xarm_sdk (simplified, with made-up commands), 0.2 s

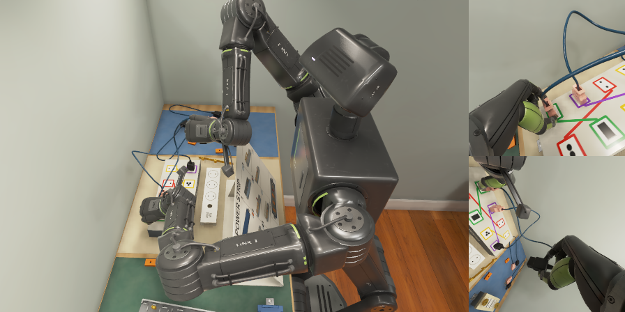R 368 -184 1121, 0 -80 -60, 100 1 -1, 10, tips 16 30 123, 16 65 125, 6 45 63, -10 43 56, -22 42 51. L 514 -60 874, 2 -30 -95, -100 7 -4, 16, tips 17 -25 124, 17 -67 125, 6 -44 64, -10 -42 57, -22 -42 52. Base. Camera 246 577 1768, 2 -72 -70, -100 -4 1
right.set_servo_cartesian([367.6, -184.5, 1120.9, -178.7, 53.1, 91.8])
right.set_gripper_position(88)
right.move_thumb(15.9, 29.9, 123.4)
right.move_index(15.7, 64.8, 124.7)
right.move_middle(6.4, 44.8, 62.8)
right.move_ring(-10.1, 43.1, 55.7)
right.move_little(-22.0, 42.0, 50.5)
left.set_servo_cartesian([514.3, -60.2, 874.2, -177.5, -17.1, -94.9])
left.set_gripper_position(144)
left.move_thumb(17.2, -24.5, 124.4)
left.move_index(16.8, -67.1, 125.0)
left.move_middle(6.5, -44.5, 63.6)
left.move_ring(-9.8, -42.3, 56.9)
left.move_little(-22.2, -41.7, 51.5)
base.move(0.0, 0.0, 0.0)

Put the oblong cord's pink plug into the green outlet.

right.set_servo_cartesian([368.2, -184.1, 1120.8, -178.7, 53.2, 91.8])
right.set_gripper_position(0)
right.move_thumb(20.3, 66.0, 106.4)
right.move_index(22.3, 28.1, 106.1)
right.move_middle(6.4, 44.9, 62.7)
right.move_ring(-10.2, 43.3, 55.6)
right.move_little(-21.6, 42.0, 50.5)
left.set_servo_cartesian([513.3, -58.4, 860.5, -178.2, -16.8, -95.5])
left.set_gripper_position(11)
left.move_thumb(18.8, -61.2, 109.3)
left.move_index(20.7, -33.1, 109.6)
left.move_middle(6.5, -45.5, 62.6)
left.move_ring(-10.8, -43.4, 55.7)
left.move_little(-21.2, -41.7, 50.5)
base.move(-0.2, -0.3, 0.0)
